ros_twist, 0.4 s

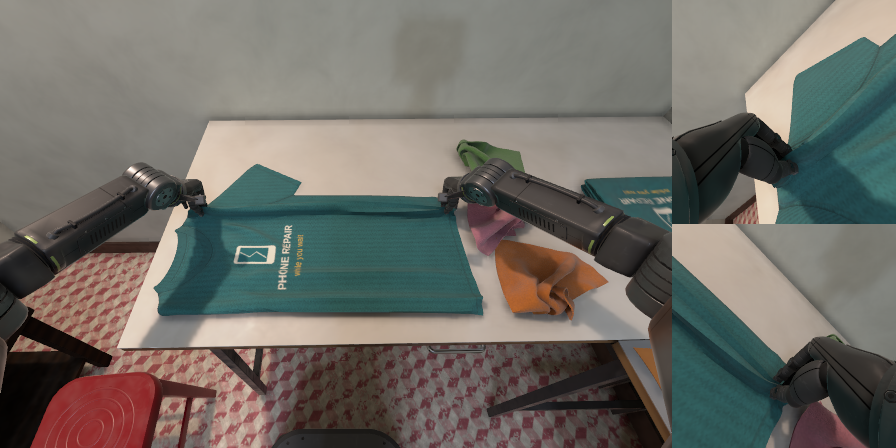R 641 -274 833, 0 -1 -100, 100 2 0, 1, tips 12 29 105, 17 43 106, 2 41 106, -10 38 102, -23 74 92. L 631 333 834, 0 0 -100, -100 -2 0, 0, tips 13 -29 105, 19 -42 106, 3 -41 105, -10 -38 103, -23 -40 92. Base. Head 0 52. Camera 132 0 1412, 62 0 -79, 0 -100 0

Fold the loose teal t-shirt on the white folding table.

right_twist: {linear: {x: -0.056, y: -0.003, z: 0.110}, angular: {x: 0.00, y: 0.00, z: 0.00}}
right_gripper: {position: 0.000}
right_thumb: {thumb_x: 0.000, thumb_y: 0.000, thumb_z: 0.000}
right_index: {index_x: 0.000, index_y: 0.000, index_z: 0.000}
right_middle: {middle_x: 0.000, middle_y: 0.000, middle_z: 0.000}
right_ring: {ring_x: 0.000, ring_y: 0.000, ring_z: 0.000}
right_little: {little_x: 0.000, little_y: 0.000, little_z: 0.000}
left_twist: {linear: {x: -0.056, y: 0.000, z: 0.110}, angular: {x: 0.00, y: 0.01, z: -0.02}}
left_gripper: {position: 0.000}
left_thumb: {thumb_x: 0.000, thumb_y: 0.000, thumb_z: 0.000}
left_index: {index_x: 0.000, index_y: 0.000, index_z: 0.000}
left_middle: {middle_x: 0.000, middle_y: 0.000, middle_z: 0.000}
left_ring: {ring_x: 0.000, ring_y: 0.000, ring_z: 0.000}
left_little: {little_x: 0.000, little_y: 0.000, little_z: 0.000}
cmd_vel: {linear: {x: 0.000, y: 0.000}, angular: {z: 0.000}}
head: {pan: 0.00, tilt: 0.00}
